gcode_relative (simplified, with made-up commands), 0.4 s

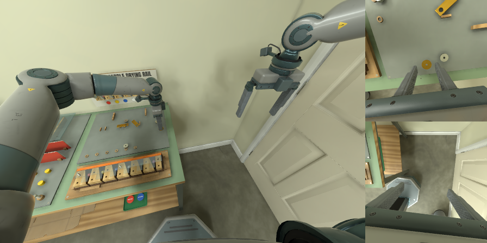R 475 -323 276, 0 0 -100, 0 -100 0, 128. L 659 95 42, -1 0 -100, 99 14 -1, 52. Base. Camera 137 -8 596, 69 -5 -72, -7 -100 0

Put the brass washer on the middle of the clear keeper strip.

T1 G91 G1 X-0.3 Y0.4 Z0.2
T2 G91 G1 X-0.2 Y0.1 Z-0.3 A-0.2 B-0.1 C0.3 S52.1
